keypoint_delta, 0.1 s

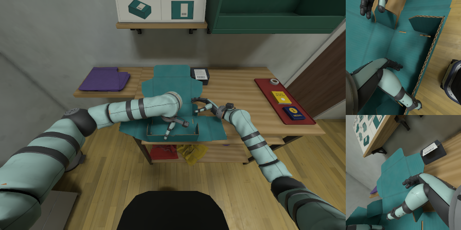R 108 433 387, -99 11 -3, -1 14 99, 76, tips 13 -5 104, 18 83 105, 3 83 105. L -20 494 265, -26 86 -44, -26 -50 -82, 81, tips 13 12 101, 17 -91 103, 4 -94 103. Base. Head 0 43. Camera 1313, 0 80 60, 100 0 0

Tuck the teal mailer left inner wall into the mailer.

R501506486499504505500504495t500500500i500499500m500499500 L499510500499493495498498492t500499501i500498499m502502502 B500500500
